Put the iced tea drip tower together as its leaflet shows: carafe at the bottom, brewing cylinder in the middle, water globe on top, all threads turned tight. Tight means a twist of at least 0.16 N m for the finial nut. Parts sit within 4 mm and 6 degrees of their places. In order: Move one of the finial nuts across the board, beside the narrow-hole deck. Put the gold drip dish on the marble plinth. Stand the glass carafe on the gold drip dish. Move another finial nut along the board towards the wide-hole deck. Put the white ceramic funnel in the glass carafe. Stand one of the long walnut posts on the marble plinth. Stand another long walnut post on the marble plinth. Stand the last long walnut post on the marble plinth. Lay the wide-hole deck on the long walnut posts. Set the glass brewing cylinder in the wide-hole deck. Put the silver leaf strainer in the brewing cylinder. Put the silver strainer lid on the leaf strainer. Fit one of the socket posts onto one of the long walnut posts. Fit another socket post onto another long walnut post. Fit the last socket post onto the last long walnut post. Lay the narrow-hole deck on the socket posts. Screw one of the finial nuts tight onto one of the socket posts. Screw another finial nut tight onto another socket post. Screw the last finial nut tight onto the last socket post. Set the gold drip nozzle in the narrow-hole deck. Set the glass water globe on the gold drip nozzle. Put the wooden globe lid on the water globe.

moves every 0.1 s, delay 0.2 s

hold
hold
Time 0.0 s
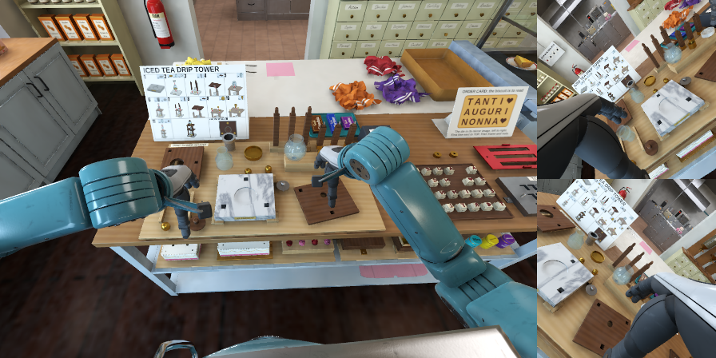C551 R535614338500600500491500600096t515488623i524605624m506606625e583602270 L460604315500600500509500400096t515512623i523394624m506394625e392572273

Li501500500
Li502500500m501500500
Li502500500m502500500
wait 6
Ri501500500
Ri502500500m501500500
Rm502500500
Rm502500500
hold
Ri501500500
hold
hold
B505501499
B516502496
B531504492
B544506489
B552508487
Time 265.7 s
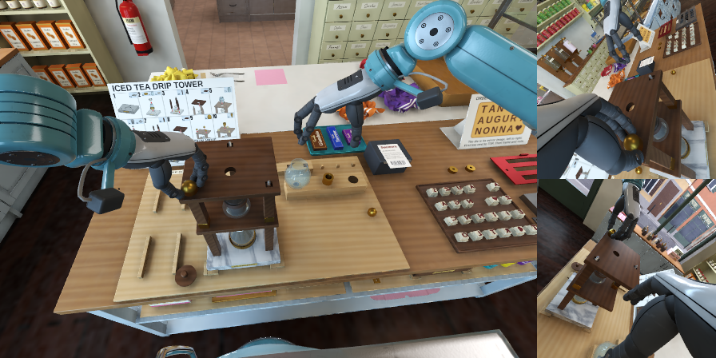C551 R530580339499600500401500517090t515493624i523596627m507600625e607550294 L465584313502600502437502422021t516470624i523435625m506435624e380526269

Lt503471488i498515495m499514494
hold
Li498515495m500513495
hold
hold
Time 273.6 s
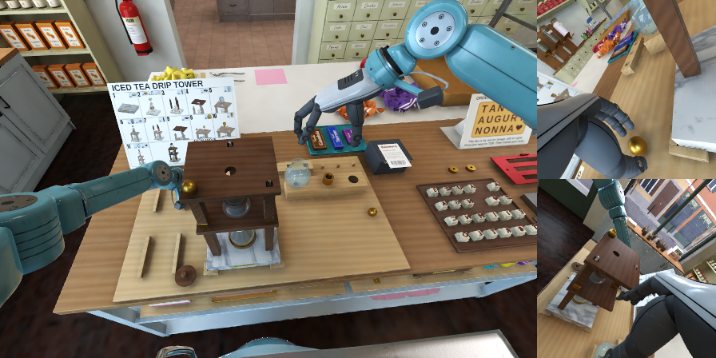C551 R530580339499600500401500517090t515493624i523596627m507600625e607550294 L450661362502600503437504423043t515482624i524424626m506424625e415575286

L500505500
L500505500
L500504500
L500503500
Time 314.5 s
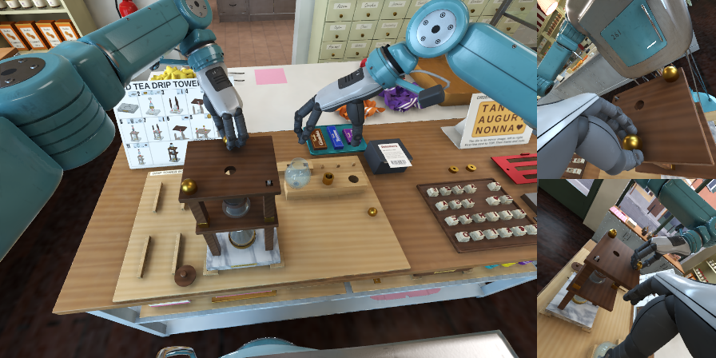C551 R530579339499600500401499517090t515493624i523596627m507600625e607550294 L480584344502600499432502573023t515473624i525435625m507435625e440537301

L499500499499464499500t500504500i500496500m500496500
L500500499500455499500t500503500i500496500m500496500e440497484
L499500499500450499500
L499500498500449499500i499498500
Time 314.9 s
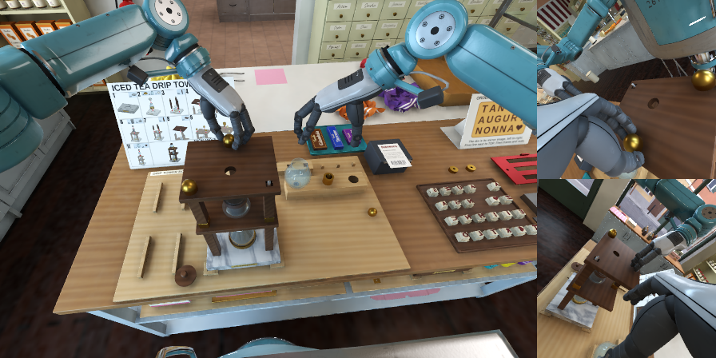C551 R530579339499600500401499517090t515493624i523596627m507600625e607550294 L480584344501600500402501519031t515476624i525431625m507430625e416537297

L500500499500451499500e467473481
L501500499500457499500
L501500499500462499500
L500500499500464499500e502466493
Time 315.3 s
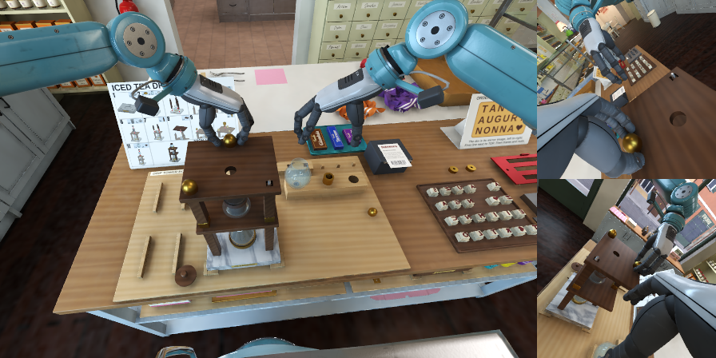C551 R530579339499600500401499517090t515493624i523596627m507600625e607550294 L480584344501600501409501459032t515476624i524430625m507429625e402527290

L500500499500464499500e506473496
L501500499500465500500e505493501
L501499500499461501500e508507507
L501499501497453501500
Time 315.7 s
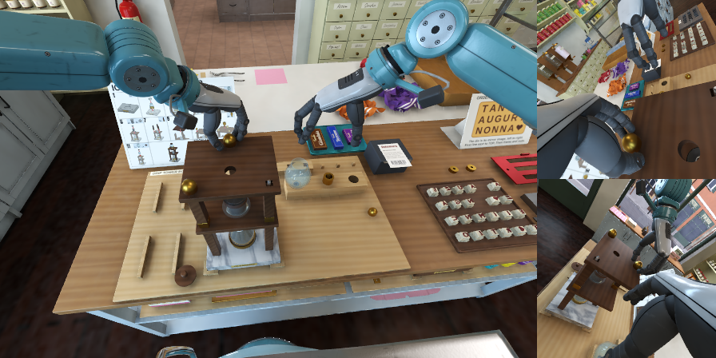C551 R530579339499600500401500517090t515493624i523596627m507600625e607550294 L480584343501600501441501419032t515476624i524430625m507429625e403518288

L501499502497460501500
L501498502499479501500
hold
hold
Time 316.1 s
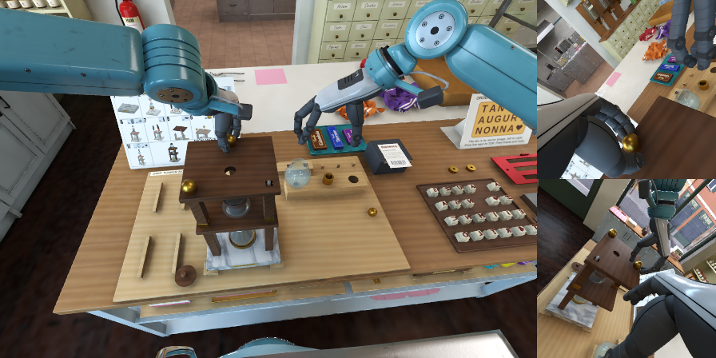C551 R530580339499600500401500517090t515493624i523596627m507600625e607551294 L480583344499600498488498401032t515476624i524430625m507429625e411518292

hold
hold
hold
L500502499
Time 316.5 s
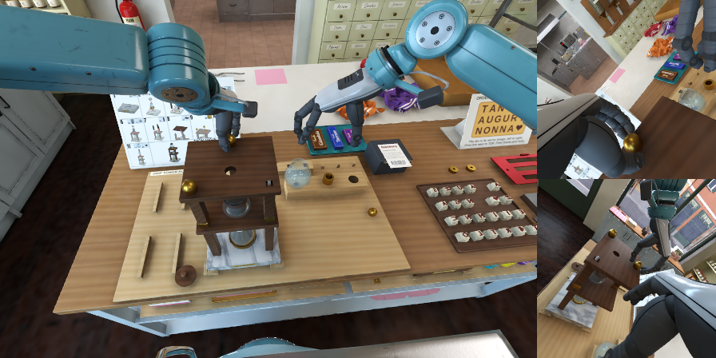C551 R530579339499600500401500517090t515493624i523596627m507600625e607551294 L480583344499600498489498401032t515476624i524430625m507429625e411518292

hold
L500501500499500500500
hold
hold
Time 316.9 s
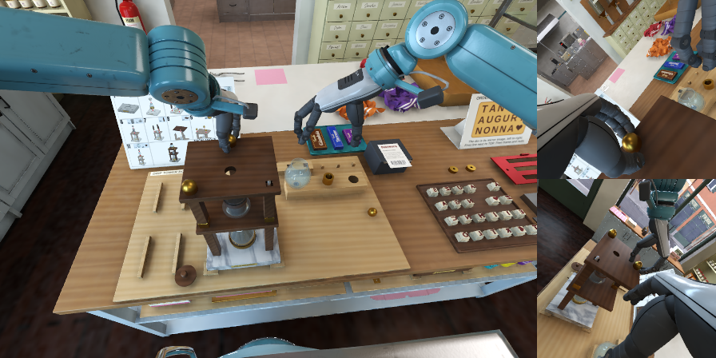C551 R530579339499600500401500517090t515493624i523596627m507600625e607551294 L480584343499600498489498401032t515476624i524430625m507429625e411519292

hold
L500501500
L500502500
L500503500
L500504500
